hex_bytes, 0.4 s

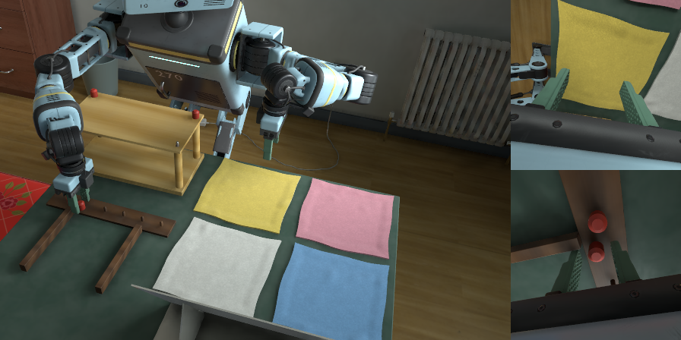R -412 953 948, 0 100 0, 28 0 96, 40. L 98 812 1060, 0 100 1, -28 1 -96, 70. Base. Camera 981, 4 65 76, 100 -7 0

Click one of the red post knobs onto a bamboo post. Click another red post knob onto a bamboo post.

8007FF831800800800FF88008008008008008005D4800800800
